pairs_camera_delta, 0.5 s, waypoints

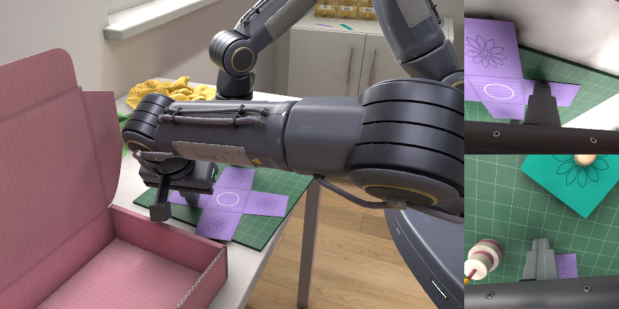R 8 10 843, 3 84 54, 97 11 -22, 0. L -70 74 729, 13 49 86, -97 -10 21, 0. Base. Camera 1236, -2 -86 -51

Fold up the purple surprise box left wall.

R: position x=-3 y=-5 z=-15 rotation rx=-2.5 ry=-0.7 rz=+0.3 | L: position x=+0 y=+6 z=+4 rotation rx=-0.3 ry=+0.2 rz=-0.2 grip=+1 | base forward=+0 left=+0 turn_left=+0.0
